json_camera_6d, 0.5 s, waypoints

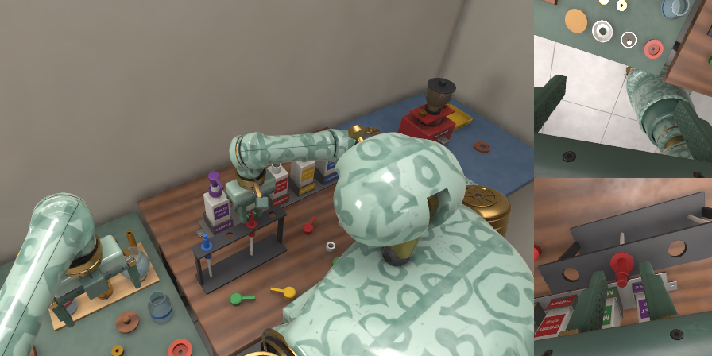R -40 91 1041, -2 71 71, -85 36 -38, 34. L -285 210 722, -1 71 71, 79 -42 44, 110. Base. Camera 993, 2 -71 -71
{"right": {"position": [-0.040, 0.091, 1.041], "rotation": [0.525, 0.608, -0.595, -0.851, 0.357, -0.385], "gripper": 0.034}, "left": {"position": [-0.285, 0.210, 0.722], "rotation": [-0.608, -0.566, 0.556, 0.794, -0.423, 0.437], "gripper": 0.110}, "base": [0.000, 0.000, 0.000]}

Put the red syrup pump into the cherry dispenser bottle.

{"right": {"position": [-0.040, 0.108, 1.057], "rotation": [0.525, 0.610, -0.594, -0.851, 0.357, -0.386], "gripper": 0.034}, "left": {"position": [-0.285, 0.210, 0.722], "rotation": [-0.608, -0.566, 0.556, 0.793, -0.423, 0.438], "gripper": 0.110}, "base": [0.000, 0.000, 0.000]}
